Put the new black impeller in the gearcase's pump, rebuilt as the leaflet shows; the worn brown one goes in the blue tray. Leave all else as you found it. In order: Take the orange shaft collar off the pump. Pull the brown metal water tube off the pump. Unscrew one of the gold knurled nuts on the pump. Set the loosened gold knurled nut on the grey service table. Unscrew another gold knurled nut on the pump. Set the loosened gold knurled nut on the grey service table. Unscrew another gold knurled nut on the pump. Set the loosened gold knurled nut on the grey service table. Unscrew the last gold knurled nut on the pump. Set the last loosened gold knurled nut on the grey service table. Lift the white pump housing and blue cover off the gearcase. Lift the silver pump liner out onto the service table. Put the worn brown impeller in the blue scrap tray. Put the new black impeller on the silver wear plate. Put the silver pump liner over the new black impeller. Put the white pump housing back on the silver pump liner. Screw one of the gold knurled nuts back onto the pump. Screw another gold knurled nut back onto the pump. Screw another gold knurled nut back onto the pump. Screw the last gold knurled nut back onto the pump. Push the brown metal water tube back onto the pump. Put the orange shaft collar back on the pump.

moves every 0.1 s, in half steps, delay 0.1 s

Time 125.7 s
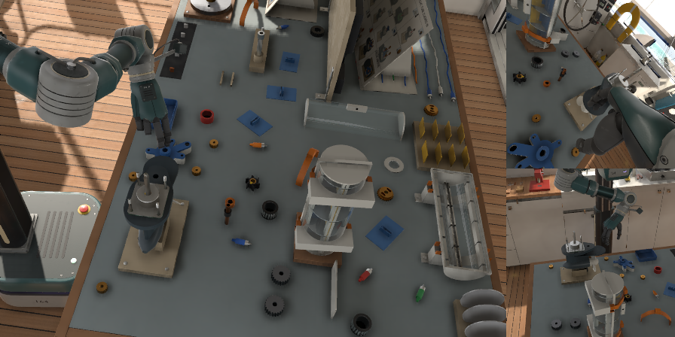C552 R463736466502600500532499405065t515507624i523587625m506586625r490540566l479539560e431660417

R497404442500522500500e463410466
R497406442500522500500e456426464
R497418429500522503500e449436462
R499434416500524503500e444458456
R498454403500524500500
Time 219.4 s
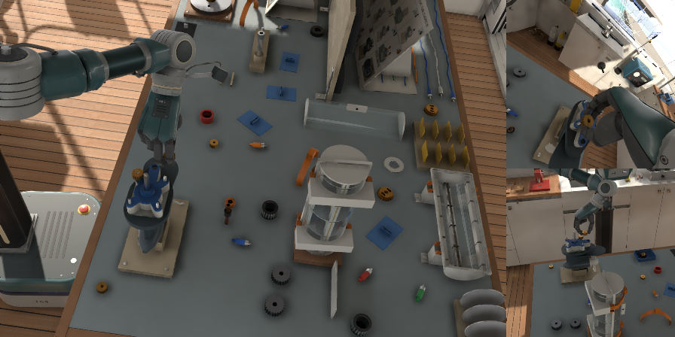C552 R473712426500600500482500402017t514530624i524562625m506562625r490543556l478542551e417643403

R475476410500502500500
R481514432500502500500
R487562464498504501500
R496580490
R500568500
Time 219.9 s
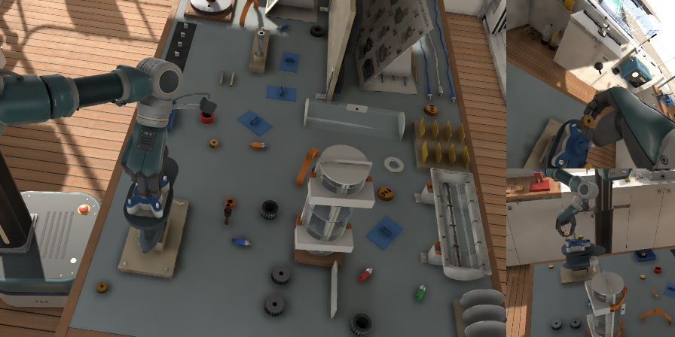C552 R469717408500600500479500402017t514530624i524562625m506562625r490543556l478542551e405645393

R497540503
R494514502
hold
hold
hold
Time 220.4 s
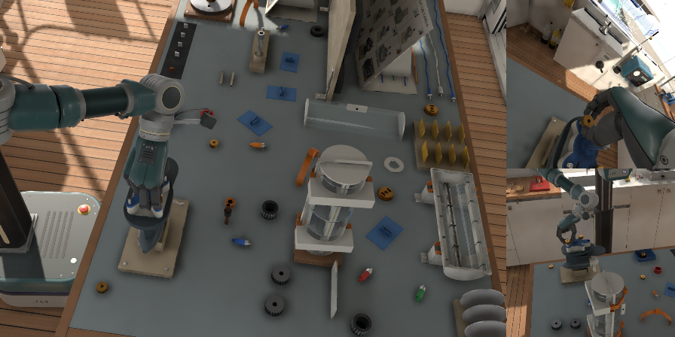C552 R469724408500600500479500402017t514530624i524562625m506562625r490543556l478542551e407649393

hold
hold
R500498503
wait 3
R497502500
R497506500
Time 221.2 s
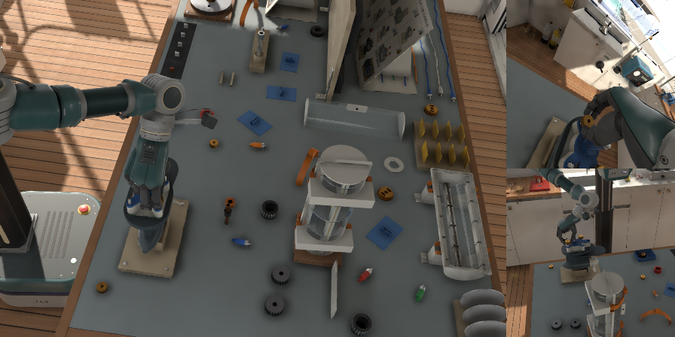C552 R469724408500600500479500402017t514530624i524562625m506562625r490543556l478542551e407649394

R497510500
R498508501
R498504501
hold
hold
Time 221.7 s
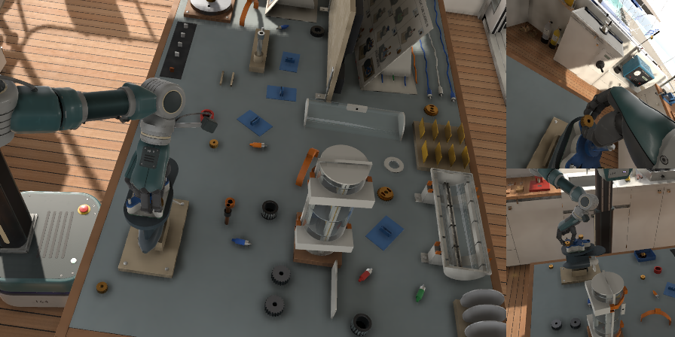C552 R469727408500600500479500402017t514530624i524562625m506562625r490543556l478542551e408650394

R497502503
R497506503500508500500
R498506501500546500500t502517495i498492498
R498502501500580497500
R500500503499562498500
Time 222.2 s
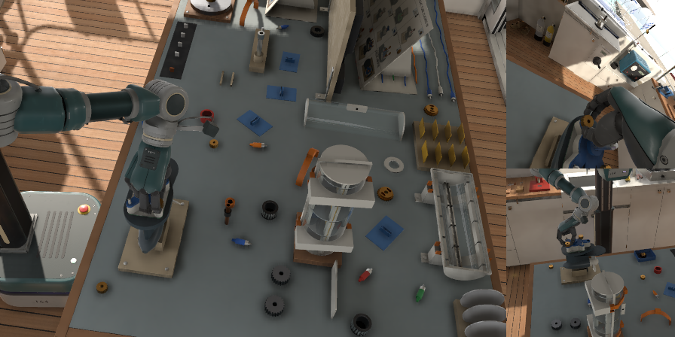C552 R469728408500600500466500406017t513530624i524562625m506562625r490543556l478542551e410651395

R497500503500524500500
hold
hold
Rt503513496i499494498m500493497
Rt501505499i500498499m500498499
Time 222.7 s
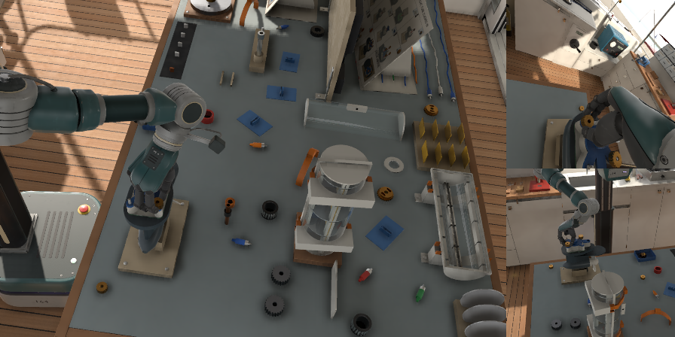C552 R469728408500600500441500419017t513530624i523562625m506562625r490543556l478542551e413652398

Rt500499500i500501500m500501500
Rt500499500i500501500
Rt500498500i500502500m500502500
Rt500498500i500502500m500502500
R498498501t500497500i500503500m500503500
Rt500498500i500502500m500503500
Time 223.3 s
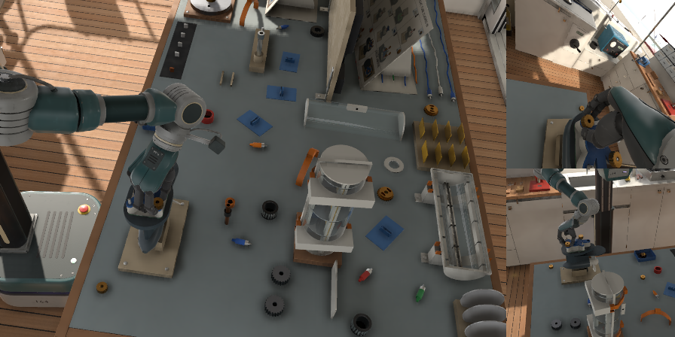C552 R469728408500600500441500419024t513527624i524565625m506565626r490543556l478542551e413652398

R495496504501500502500t501499500r500499502l500498504
R488494510514500509500t501501500r500498506l500499503
R479494513526500515500t501501500r500498504l501498506
R472496501520502511500r500497504l501499504
R474496485t501500500r500498503l501499504
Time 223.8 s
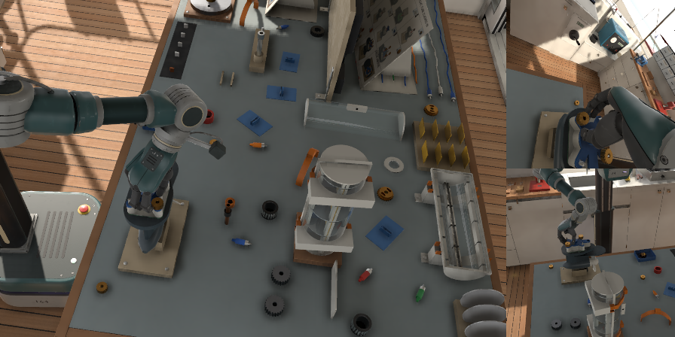C552 R466727409493599512441505419026t514526624i524567625m506568626r490541561l479539556e412652397

R510496465r500499503l500500502
R550498460l500500502
R563498487r500500502l500500501
R547500520497500500500t512509500r500501502
R489502552t504504500
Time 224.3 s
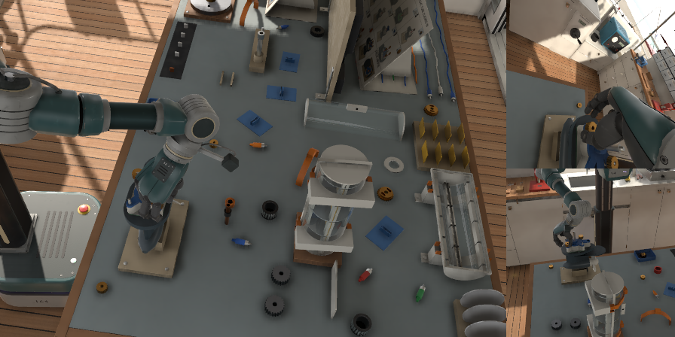C552 R474727405491599514441506420028t514524625i524567625m506568626r490539565l479539559e415653399

R436498558t501501500
R429496525t499500500m499493498
R456496483m500496499
R510498451
R553500448e531498523
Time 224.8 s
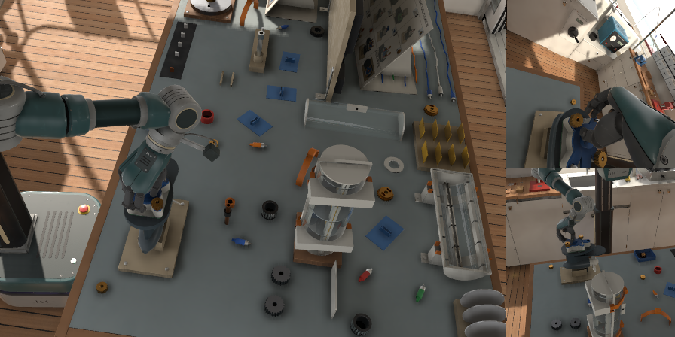C552 R464727407492599512441505419026t515526625i524567625m506567625r490540566l479539559e410653395

R565500483
R547500520t512509500
R488500553t504504499m500501500
R435496559t501501500
R426498527m499494499
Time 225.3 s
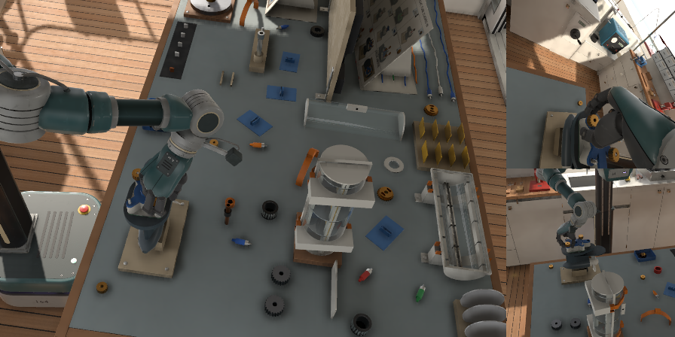C552 R472728409491599512441505419029t516527624i524568625m507574627r490540566l479539559e417652400

R453498483t499499500m499495499
R510500451m500499500
R553500448
R565498483
R545500522t512508500
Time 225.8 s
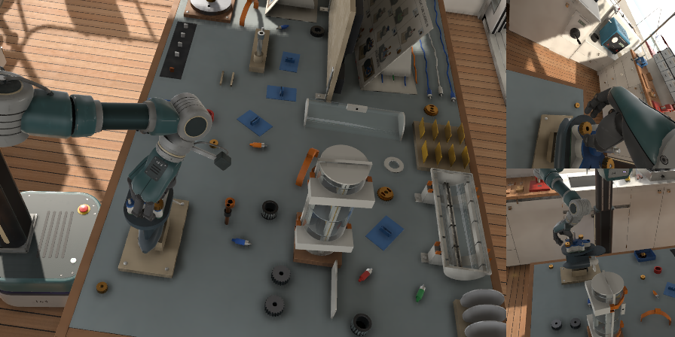C552 R471727404491599513441505419032t509521624i524567625m506567625r490540566l479539559e413653397

R488502553t504504500
R435498559t501501500
R427496526t499500500m499493498
R455496481e468496475
R510498451
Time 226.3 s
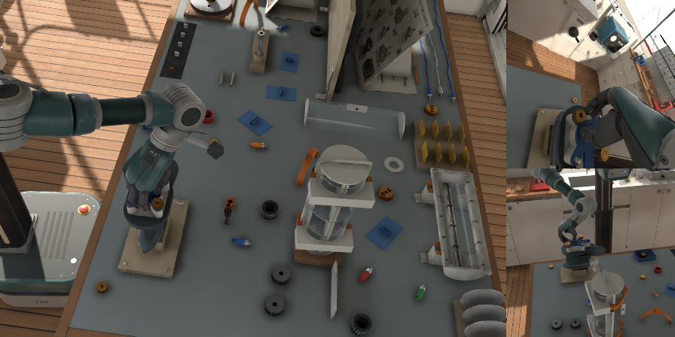C552 R464727410492599512441505419026t516527624i524568625m507567625r490540566l479539559e412653396

R555500450
R563500485
R544504520t512507500
R488502553t504503500
R435496559t500501500
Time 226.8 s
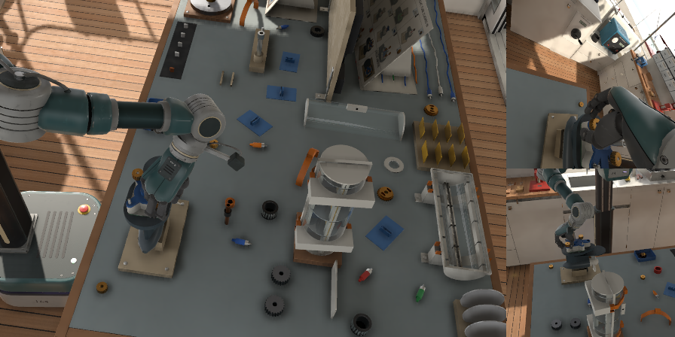C552 R475728407491599513441505419027t516526624i524567625m507569625r490540566l479539559e417653401

R426496527m498494499
R453496483t499499500m499496499
R510498451
R553500448
R565500483t505502500
